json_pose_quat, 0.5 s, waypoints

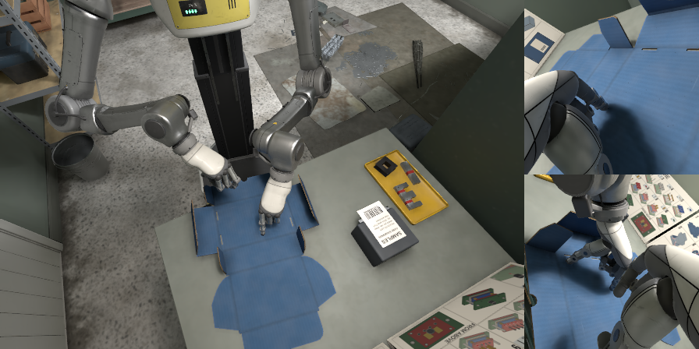R 513 -74 117, 11 2 -99, 66 75 9, 30, tips 14 19 122, 16 83 124, 7 47 80, -11 43 71. L 596 43 14, 0 -1 -100, -86 52 -1, 74, tips 9 11 132, 16 -112 134, 7 -47 80, -11 -44 71. Base. Camera 896 -21 766, -51 9 -86, 22 97 -3
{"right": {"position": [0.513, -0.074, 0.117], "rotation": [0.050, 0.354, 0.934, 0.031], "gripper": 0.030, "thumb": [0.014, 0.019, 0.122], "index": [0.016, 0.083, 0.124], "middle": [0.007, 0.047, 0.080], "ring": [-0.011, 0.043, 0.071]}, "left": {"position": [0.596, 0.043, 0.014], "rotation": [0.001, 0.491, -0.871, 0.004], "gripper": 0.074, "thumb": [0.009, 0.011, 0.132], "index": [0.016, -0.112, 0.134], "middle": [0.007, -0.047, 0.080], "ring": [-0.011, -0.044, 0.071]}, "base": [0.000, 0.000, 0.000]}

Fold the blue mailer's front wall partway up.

{"right": {"position": [0.464, -0.032, 0.097], "rotation": [0.088, 0.500, 0.850, 0.144], "thumb": [0.014, 0.018, 0.122]}, "left": {"position": [0.596, 0.046, 0.006], "rotation": [-0.002, 0.490, -0.872, 0.010], "gripper": 0.059, "thumb": [0.010, 0.006, 0.133], "index": [0.016, -0.112, 0.135]}}
